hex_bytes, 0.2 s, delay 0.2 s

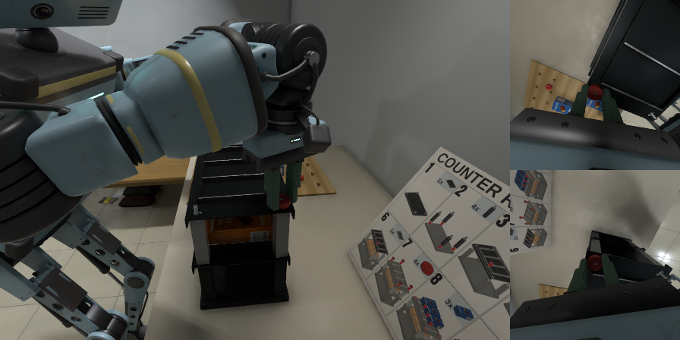R 38 245 354, 0 100 1, -85 0 -53, 25. L 15 245 596, 0 100 1, -95 0 -32, 25. Base. Camera 1307, -1 48 88, 100 2 0

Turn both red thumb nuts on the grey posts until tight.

7FF80080080580C817FFF80080080080180081DFFF800800800
